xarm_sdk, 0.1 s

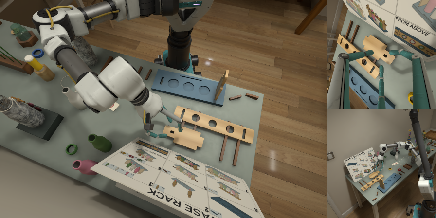R 691 -127 68, 20 42 -89, -37 -81 -46, 57, tips 0 -35 200, 30 17 199, -30 17 199. Base. Camera 877 -156 656, -41 1 -91, 7 100 -2
arm.set_servo_cartesian([691.2, -126.9, 67.7, -152.3, -0.3, -24.6])
arm.set_gripper_position(276)
arm.move_thumb(0.0, -34.9, 199.5)
arm.move_index(29.9, 17.5, 199.3)
arm.move_middle(-30.0, 17.5, 199.2)
base.move(0.0, 0.0, 0.0)

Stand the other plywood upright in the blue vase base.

arm.set_servo_cartesian([692.9, -122.9, 57.4, -152.3, -0.3, -24.6])
arm.set_gripper_position(278)
arm.move_thumb(0.0, -35.2, 199.9)
arm.move_index(30.2, 17.6, 199.3)
arm.move_middle(-30.2, 17.7, 199.3)
base.move(0.0, 0.2, 0.0)
